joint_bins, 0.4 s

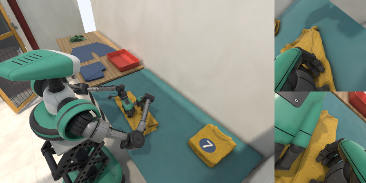R joints 48 36 -45 87 77 -69 -45, 524 -111 818, 0 0 -100, 27 96 0, 39, tips 15 20 124, 21 74 125, 4 74 125, -12 75 122, -27 76 109. L joints 46 14 -55 93 65 -76 -42, 400 -95 819, 0 0 -100, 16 99 -1, 27, tips 15 -26 124, 21 -69 125, 4 -68 125, -13 -63 122, -28 -66 109. Torso joints 247. Base. Camera -38 -705 1717, 50 56 -66, 73 -68 -2

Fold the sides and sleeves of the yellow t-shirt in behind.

128 128 128 128 128 128 128 108 128 128 129 128 129 128 128 128 128 128 128 128 128 128 128 125 131 127 134 127 128 131 75 128 128 128 128 128 128 128 128 128 128 128 128 128 128 128 128 128 128 128
